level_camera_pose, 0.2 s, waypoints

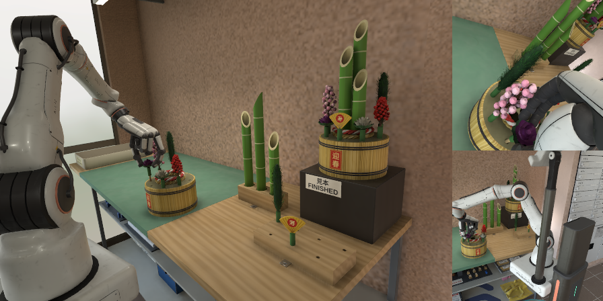R -328 273 1028, -3 100 -4, 99 2 -14, 38, tips 22 36 176, 33 95 177, 9 97 178, -14 60 82, -31 59 74. Base. Camera 461, -2 23 97, 100 7 0
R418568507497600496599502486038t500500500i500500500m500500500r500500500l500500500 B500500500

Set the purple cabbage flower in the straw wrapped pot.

R418571507497600496599502486023t500505499i500498500m500497499
